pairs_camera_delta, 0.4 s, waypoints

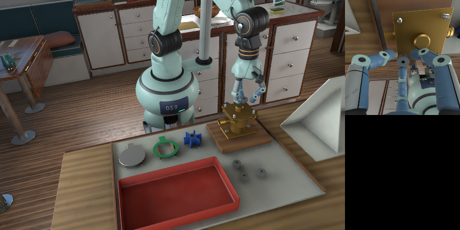R 246 -58 853, 9 82 57, -93 -13 34, 33, tips 0 -25 146, 21 12 146, -21 12 147. Base. Camera 593, -8 -82 -56

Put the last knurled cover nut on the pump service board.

position x=+0 y=+0 z=+0 rotation rx=+0.0 ry=+0.2 rz=+0.1 grip=-9 thumb thumb_x=+0 thumb_y=+4 thumb_z=+0 index index_x=-4 index_y=-2 index_z=+0 middle middle_x=+4 middle_y=-2 middle_z=+0 | base forward=+0 left=+0 turn_left=+0.0
